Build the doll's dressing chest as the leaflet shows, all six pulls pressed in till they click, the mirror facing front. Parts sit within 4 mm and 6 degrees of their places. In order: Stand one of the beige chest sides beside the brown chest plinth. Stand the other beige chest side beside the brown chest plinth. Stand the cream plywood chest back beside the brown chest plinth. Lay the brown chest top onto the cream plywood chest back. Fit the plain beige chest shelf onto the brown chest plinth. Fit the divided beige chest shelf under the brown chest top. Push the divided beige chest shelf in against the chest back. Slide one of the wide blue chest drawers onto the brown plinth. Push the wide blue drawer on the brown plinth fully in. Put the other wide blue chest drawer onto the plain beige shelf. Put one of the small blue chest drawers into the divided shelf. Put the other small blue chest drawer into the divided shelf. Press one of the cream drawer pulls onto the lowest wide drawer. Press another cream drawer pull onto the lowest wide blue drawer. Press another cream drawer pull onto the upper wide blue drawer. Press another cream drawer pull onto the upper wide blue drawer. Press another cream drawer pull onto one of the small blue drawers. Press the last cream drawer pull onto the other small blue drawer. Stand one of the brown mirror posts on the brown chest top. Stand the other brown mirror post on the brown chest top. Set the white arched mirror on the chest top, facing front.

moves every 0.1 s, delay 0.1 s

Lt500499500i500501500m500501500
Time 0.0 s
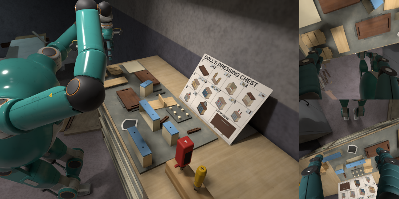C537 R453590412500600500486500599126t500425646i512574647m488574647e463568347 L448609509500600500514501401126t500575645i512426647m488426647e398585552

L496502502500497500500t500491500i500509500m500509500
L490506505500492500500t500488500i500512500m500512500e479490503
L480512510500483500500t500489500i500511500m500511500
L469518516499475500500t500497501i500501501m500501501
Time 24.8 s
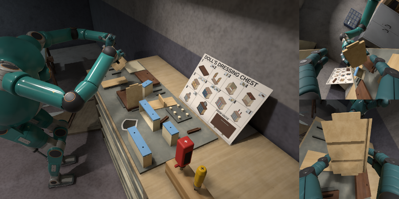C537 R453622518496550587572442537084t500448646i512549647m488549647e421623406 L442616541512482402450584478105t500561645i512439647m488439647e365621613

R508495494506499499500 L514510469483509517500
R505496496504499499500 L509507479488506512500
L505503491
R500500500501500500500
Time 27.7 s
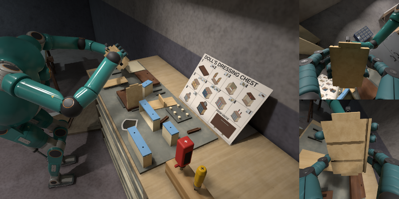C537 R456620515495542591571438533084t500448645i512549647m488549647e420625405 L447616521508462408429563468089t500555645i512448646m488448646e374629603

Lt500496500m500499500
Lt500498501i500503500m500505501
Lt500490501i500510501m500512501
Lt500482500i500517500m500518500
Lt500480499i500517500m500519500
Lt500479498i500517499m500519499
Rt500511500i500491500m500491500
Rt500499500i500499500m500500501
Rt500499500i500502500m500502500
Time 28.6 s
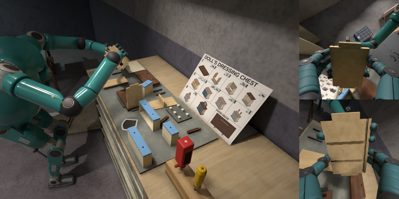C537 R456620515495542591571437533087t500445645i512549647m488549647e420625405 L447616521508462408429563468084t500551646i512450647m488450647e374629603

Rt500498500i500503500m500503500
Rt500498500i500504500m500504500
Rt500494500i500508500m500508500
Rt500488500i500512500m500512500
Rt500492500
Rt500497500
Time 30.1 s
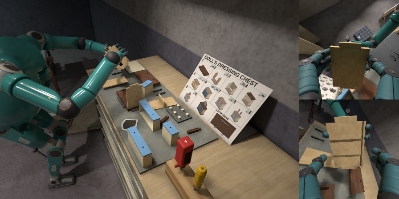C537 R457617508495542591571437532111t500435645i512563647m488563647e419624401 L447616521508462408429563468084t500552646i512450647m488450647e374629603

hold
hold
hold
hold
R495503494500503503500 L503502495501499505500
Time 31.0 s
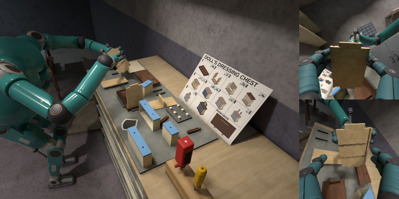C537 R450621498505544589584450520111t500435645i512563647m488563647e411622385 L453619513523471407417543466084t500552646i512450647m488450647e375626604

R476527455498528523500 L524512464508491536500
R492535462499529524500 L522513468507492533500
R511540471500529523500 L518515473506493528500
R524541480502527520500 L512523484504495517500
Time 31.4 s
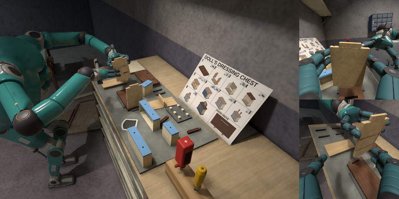C537 R447636482526551582596481481111t500435645i512563647m488563647e396614368 L462625499542497409409505458084t500552646i512450647m488450647e382615600

R528537486502523516500 L505529494502498507500
R523528492501517512500 L501528499
R516517495501511507500 L500519500
R508508497500505503500 L500511500
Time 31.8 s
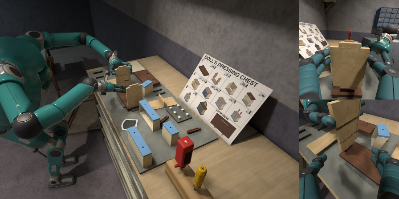C537 R457648477537555575590500456111t500435645i512563647m488563647e397618369 L464636498543501410410500457084t500552646i512450647m488450647e383619597

R502503498500502501500
R500500500
hold
hold
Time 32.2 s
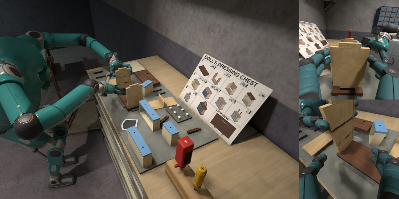C537 R457649477537555574589501455111t500435645i512563647m488563647e397618369 L464637498543501410410500457084t500552646i512450647m488450647e383620597

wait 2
L499501500
L499502500501499500500
L500503501
L500503501
L500504500
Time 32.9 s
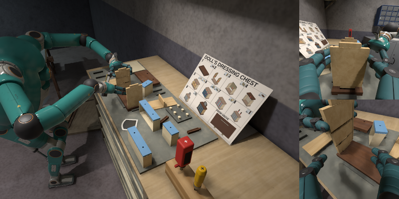C537 R457649477537555575589500455111t500435645i512563647m488563647e397618369 L464638498544502410410500456084t500552646i512450647m488450647e382620598

L500504499
L500504500
L500504500
L500505500
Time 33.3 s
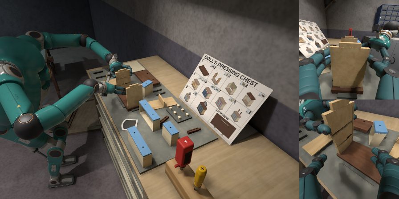C537 R457649477537555575589500455111t500435645i512563647m488563647e397618369 L463639498544502410410500456084t500552646i512450647m488450647e382621597

L500505500
L500503500
L500502500
hold
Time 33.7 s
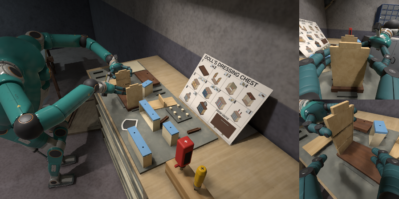C537 R457649477537555575589500455111t500435645i512563647m488563647e397618369 L463641498544501410410500456085t500552645i512450647m488450647e382622597

hold
Lt500489500i500508500m500509500
Lt500499500i500500501m500500501
Lt500501500i500498500m500498500
Lt500503500i500497500m500497500
Lt500504500i500497500m500497500
Lt500508500i500493500m500493500
Lt500509500i500491500m500491500
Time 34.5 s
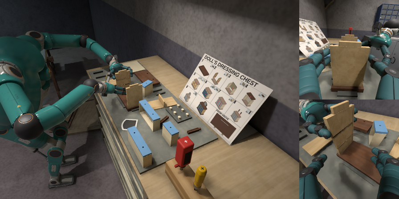C537 R457649477537555575589501455111t500435645i512563647m488563647e397618369 L463641498544502410410500456092t500556645i512446647m488446647e382622597

Lt500506500
hold
hold
hold
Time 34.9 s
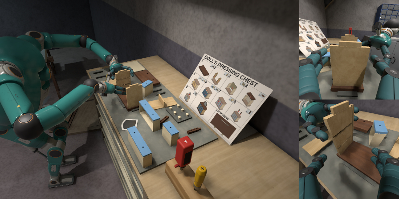C537 R457649477537555575589500455111t500435645i512563647m488563647e397618369 L463641498544502410410500456107t500563646i512439647m488439647e382622597

hold
R500499500 L498499503
R500497500 L495498510
R500493500 L492491516
R500491500 L490481519
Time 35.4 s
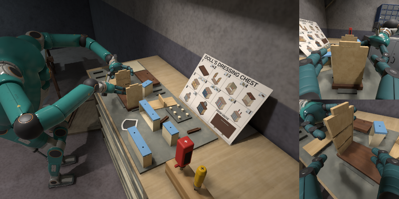C537 R457647477537555575589501455111t500435645i512563647m488563647e397618369 L462639502544502410410500456108t500563645i512438647m488438647e380621600

R500488500 L491470519500499499500
R500485500 L492462517502498498500
R500481500 L490466524504495496500
R500478500 L483480539506491494500
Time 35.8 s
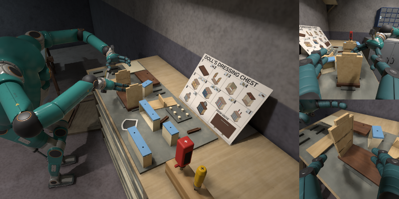C537 R457641477537555574589500455111t500435645i512563647m488563647e397615369 L458625510548503412412505452108t500563645i512438647m488438647e373610609

R500475501 L477493553508488492500
R500473501e502485500 L474497560510487490500
R500474500 L473498561510486489500
R500477499 L473498560510486490500
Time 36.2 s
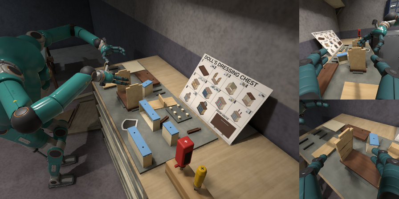C537 R457630477537555574589500455111t500435645i512563647m488563647e398609369 L448623535565506424425523438108t500563645i512438647m488438647e350608623

R500480500 L476499555510488492500
R500483500 L480498546508490493500
R501486500 L483499540507491494500
R501488500 L485500537507491495500
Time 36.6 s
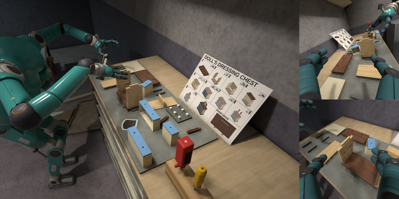C537 R457623477537555574589500455111t500435645i512563647m488563647e399607370 L439622556577508437439539431108t500563645i512438647m488438647e328607628

R500488500 L485499535507492495500
R500488500 L486499534507493496500
R500489500 L486499533507493497500
R500489501 L486499532507492496500
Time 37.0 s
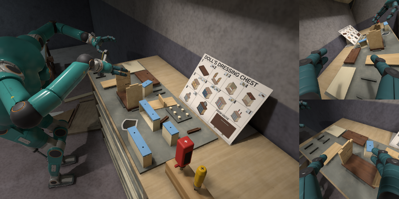C537 R457618477537555575589500455111t500435645i512563647m488563647e399605370 L432622571584510446449550430108t500563645i512438647m488438647e315603628

R500489500 L485499534507492496500
R500490500 L484499537507492496500e468504496
R500490500e501496501 L483498538508491496500e468505496
R500490501e501498500 L482499541509490496500e467504494
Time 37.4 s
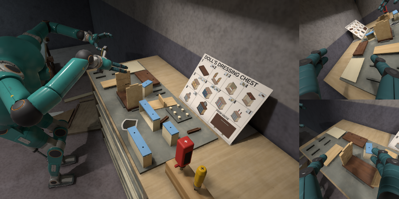C537 R457613477537555575589500455111t500435645i512563647m488563647e400603371 L426621587590510458461561431108t500563645i512438647m488438647e301604627

R500490500e502496502 L481500542509490496500e468502492
R500490500e502497502 L484499536508492497500e474503493
R500493500e501498501 L489499525506494498500e483503495
R500497500 L495499513
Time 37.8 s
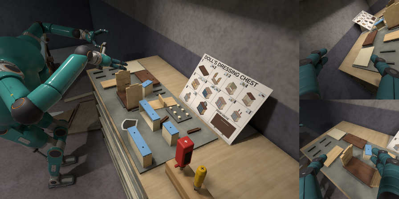C537 R457609477537555575589500455111t500435645i512563647m488563647e401602372 L419621602595510470472570435108t500563645i512438647m488438647e290605625

L499499504501499499500
L500500501
hold
hold
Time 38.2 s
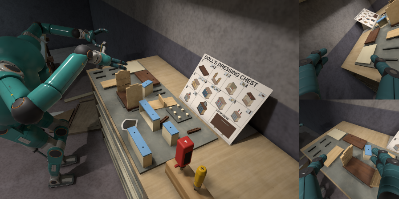C537 R457609477537555575589500455111t500435645i512563647m488563647e401602372 L419621603595510471473571435108t500563645i512438647m488438647e289606624

B503498500
B511492500
B521484499
B530477499
R504502498 B536471499
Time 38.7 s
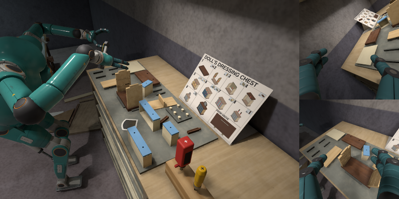C537 R463609474538555574589500455111t500435645i512563647m488563647e409602367 L425621600595509471473571435108t500563645i512438647m488438647e298606620

B540468499
B542467498
B541469498
B537471499
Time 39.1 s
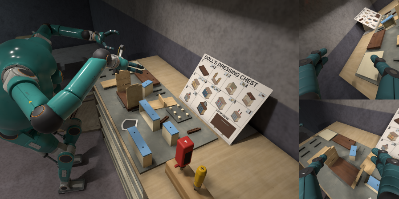C537 R483609463538555574589500455111t500435645i512563647m488563647e429602357 L446621590595510470473571436108t500563645i512438647m488438647e319606611

B531476499
B523482499
B513490499
hold
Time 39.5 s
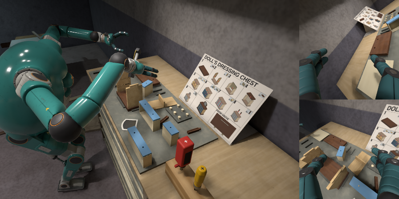C537 R498609456538555574589501454111t500435645i512563647m488563647e441602351 L461621582595510470472571436108t500563645i512438647m488438647e332605605

hold
hold
hold
hold
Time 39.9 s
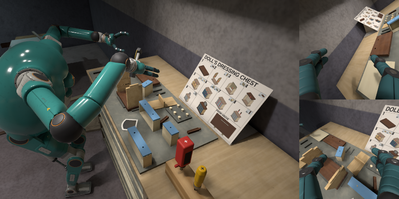C537 R497609456538555574589500454111t500435645i512563647m488563647e440602351 L460621583595510470472571436108t500563645i512438647m488438647e331606605

hold
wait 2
Lt500505499i500495499m500495499
Lt500517495i500482495m500482495
Lt500527489i500470489m500469488
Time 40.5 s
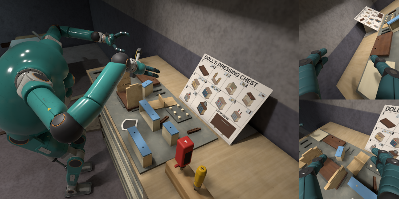C537 R498609456538555574589500454111t500435645i512563647m488563647e441602351 L461621583595510470472571436113t500566645i512436647m488436647e332606605

Lt500531483i500469486m500467484
Lt500523485i500475486m500475486
Li500486490m500487491
Lt500506495
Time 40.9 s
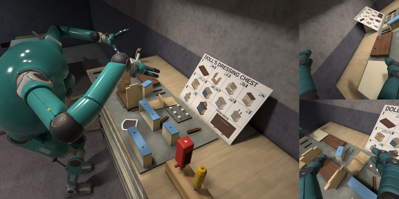C537 R498609456538555574589500454111t500435645i512563647m488563647e441602351 L461621583595510470472571436126t500598629i512401632m488400631e332606605

hold
Lt500498502i500502501m500502501
L500494501505501501500t500489509i500512507m500512507
L500486501511502501500t500488510i500513509m500513509
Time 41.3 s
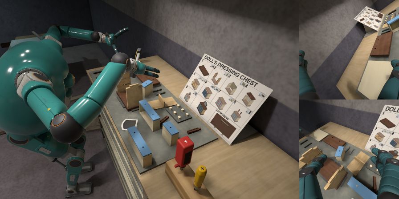C537 R498609456538555574589500454111t500435645i512563647m488563647e441602351 L461621583595510470472572436126t500600627i512400630m488400630e332603605

L500480500516503502500t500487510i500513508m500513508
L500477500519503503500t500488508i500511507m500511507
L501476500520504503500t500495503i500507504m500507504e504460494
L501476500520504503500t500496503i500505503m500505503e502469494
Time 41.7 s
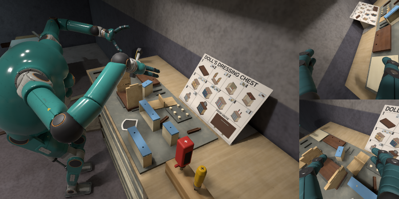C537 R498609456538555574589500454111t500435645i512563647m488563647e441602351 L461612583593521469467584457126t500585639i512415640m488415640e333586603

L501475500519505502500t500498502i500504503m500504503e503477495
L501476500519506502500e503487497
L501476500519505503500t500498501i500501501m500501501e504494499
L501473501521506503500e507499501
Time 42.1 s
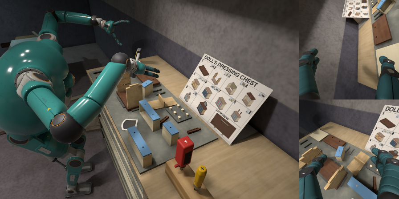C537 R498609456538555574589500454111t500435645i512563647m488563647e441602351 L461602583589533470461591485126t500583641i512419643m488419643e334579602

L501465500528510504500e516504505
L503462504533513506500e529508508
L510469513535516506500e541504507
L515486518534518507500
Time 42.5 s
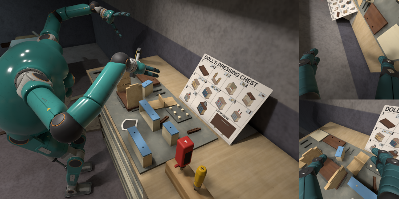C537 R498609456538555574589500454111t500435645i512563647m488563647e441602351 L462588585582551474457585530126t500582641i512419643m488419643e346581604

L515506516532521508500
L511524511530523508500
L506535505529525508500i500501500
L503540501527526508500
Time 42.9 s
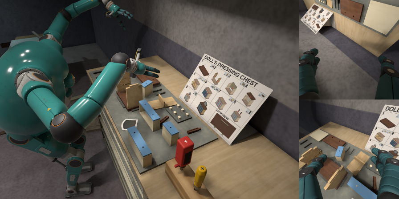C537 R498609456538555574589500454111t500435645i512563647m488563647e441602351 L468593591567571478467555577126t500581641i512419643m488419643e359578603

L502543500526528509500
L502543500525529509500
L502543499523530509500
L502543498521531510500
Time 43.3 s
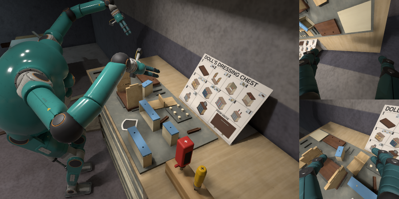C537 R498609456538555574589500454111t500435645i512563647m488563647e441602351 L468612591548586483500519598126t500581642i512420643m488419643e368577602

L502543499520532511500
L502544499518533511500
L502544499515534512500
L502544499513535513500e531500488
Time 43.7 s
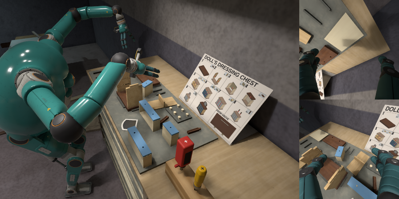C537 R498609456538555574589500454111t500435645i512563647m488563647e441602351 L468631591526596490546496589126t500581642i512420643m488419643e379578599

L502543499512535513500
L502541499510532512500
L501539499508526510500
L501533499506518507500e519505490
